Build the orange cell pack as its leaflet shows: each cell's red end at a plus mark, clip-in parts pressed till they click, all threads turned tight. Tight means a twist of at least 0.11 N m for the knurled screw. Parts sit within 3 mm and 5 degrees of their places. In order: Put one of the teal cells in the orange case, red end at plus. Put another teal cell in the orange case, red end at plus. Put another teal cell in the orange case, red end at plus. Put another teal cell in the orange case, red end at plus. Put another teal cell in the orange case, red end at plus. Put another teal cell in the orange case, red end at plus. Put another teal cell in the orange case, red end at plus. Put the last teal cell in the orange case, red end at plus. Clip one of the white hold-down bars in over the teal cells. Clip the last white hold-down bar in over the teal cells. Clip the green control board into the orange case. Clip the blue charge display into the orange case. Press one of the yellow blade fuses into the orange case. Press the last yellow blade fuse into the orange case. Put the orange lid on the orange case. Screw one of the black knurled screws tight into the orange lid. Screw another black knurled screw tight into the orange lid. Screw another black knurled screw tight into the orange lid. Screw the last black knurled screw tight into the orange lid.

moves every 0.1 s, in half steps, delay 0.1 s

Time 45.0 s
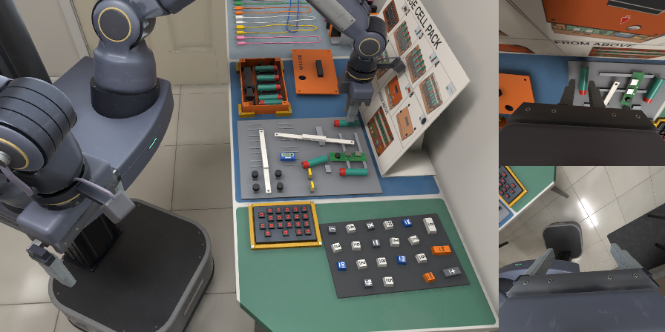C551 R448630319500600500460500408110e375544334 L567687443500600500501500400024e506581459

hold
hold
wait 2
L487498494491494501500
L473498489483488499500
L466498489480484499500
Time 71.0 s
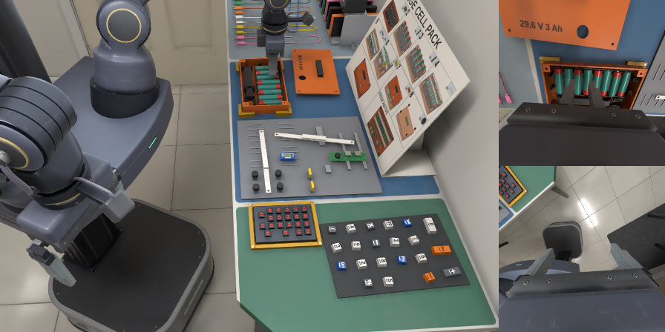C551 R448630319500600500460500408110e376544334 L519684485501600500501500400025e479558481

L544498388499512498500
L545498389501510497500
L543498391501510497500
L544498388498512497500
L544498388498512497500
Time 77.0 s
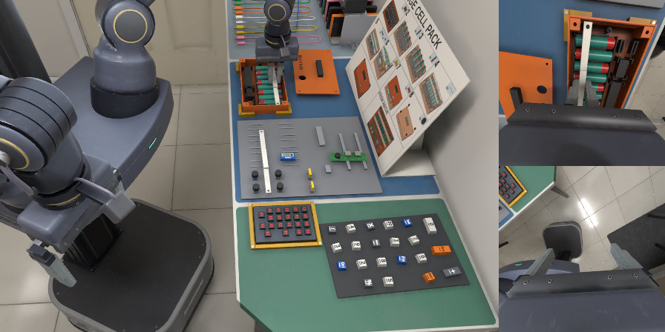C551 R448630319500600500460500408110e376544334 L520689481500600500400500494011e480564490

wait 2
L500506500
L500512500
L500518500
L498524501
hold
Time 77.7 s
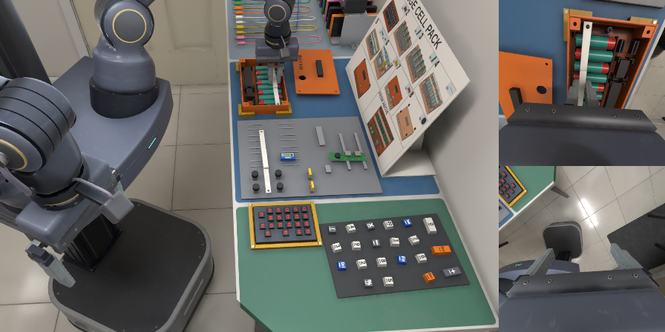C551 R447630319500600500460500408110e376544334 L520690481500600500400500494011e480564490

hold
L497512499
L497502499
L497500499
hold
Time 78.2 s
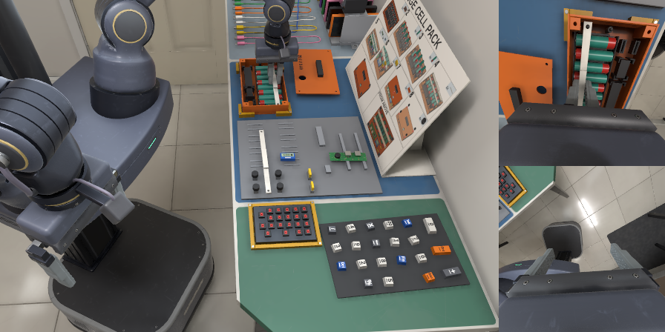C551 R448630319500600500460500408110e376545334 L520690481500600500400500494011e480564490

hold
hold
L497500499498500501513
hold
hold
hold
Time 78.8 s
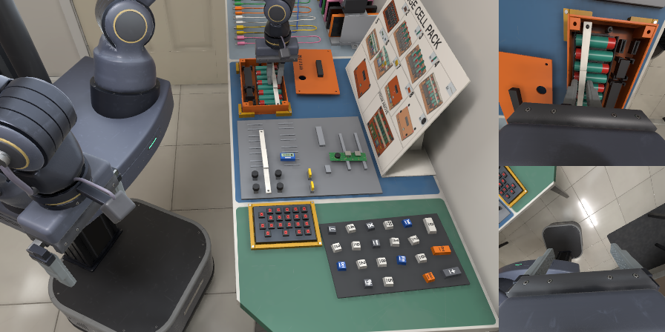C551 R448630319500600500460500408110e376544334 L520690481500600500400500494023e480564490

hold
hold
L500490500
L500476500
L497468481
L490472444
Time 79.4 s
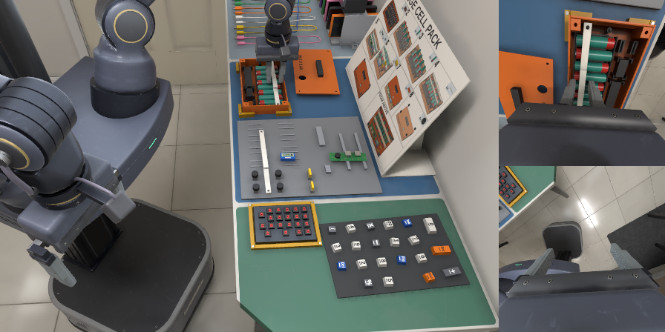C551 R448630319500600500460500408110e376544334 L520688481500600500400500494024e479563490

L485482412
L485492393
L484498384
L484500384
L484500384e531504449
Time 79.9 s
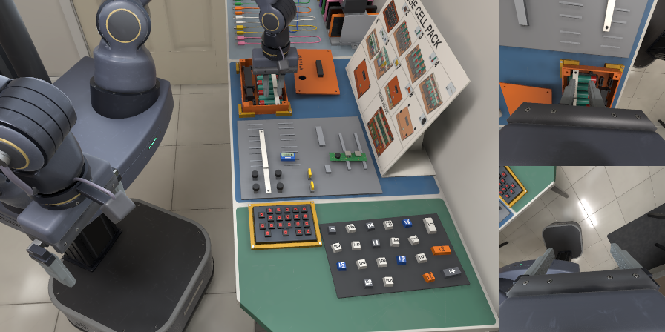C551 R448630319500600500460500408110e376544334 L517684458500600500400500494024e481559480

L482500381e532506443
L482500385e530506437
L482498385e529508431
L485500393e524510431
L486500406e520512439
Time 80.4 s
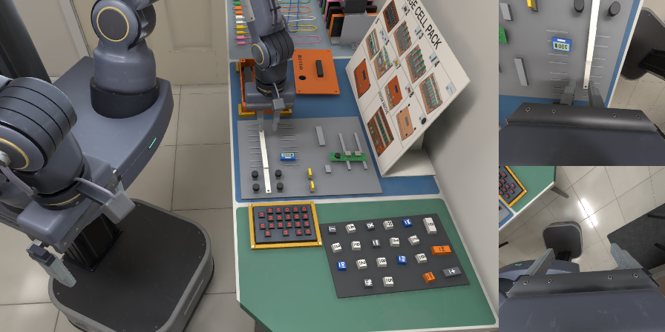C551 R448630319500600500460500408110e376544334 L512684426500600500400500494024e489560463

L489504433e515512454
L495512470e512512475
L498516497e510512489
Le505506497
hold
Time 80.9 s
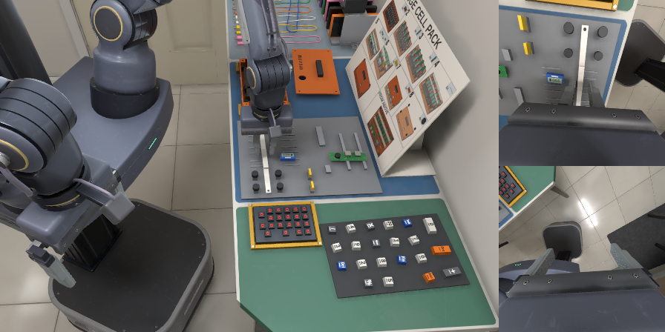C551 R448630319500600500460500408110e375545334 L511687411500600500400500494024e493563453

hold
hold
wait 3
L500516500
L503532501502498499500
L502532499
